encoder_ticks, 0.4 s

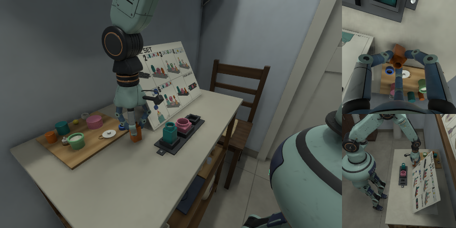R joints -21 44 103 -3 29 -62, 463 185 851, 0 0 -100, 6 100 0, 30, tips 0 -23 146, 20 11 146, -20 11 146. Torso joints 317. Base. Camera 88 387 1144, 62 -60 -50, -70 -72 1
1807,2549,3217,2011,2376,1339,30,0,-23,146,20,11,146,-20,11,146,317,0,0,2048

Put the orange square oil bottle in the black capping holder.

1822,2451,3272,2018,2418,1300,15,0,-13,142,7,4,140,-7,4,140,317,0,0,2048
